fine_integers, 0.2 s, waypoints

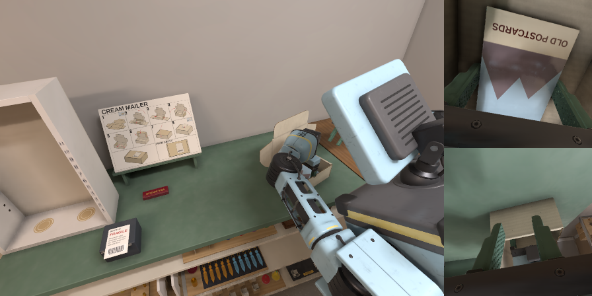R 557 -308 114, -5 61 -79, -100 -7 0, 36. L 536 -98 17, 0 1 -100, 100 6 0, 89. Base. Camera 8 561 753, 74 -34 -58, -47 -88 -8
55673,-30827,11430,-19118,17867,6594,3641,53635,-9762,1678,-21451,-22860,-145,8938,0,0,0

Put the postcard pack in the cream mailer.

55686,-30829,11430,-19117,17865,6595,3641,53631,-9757,1632,-21446,-22837,-88,8100,16,-7,0
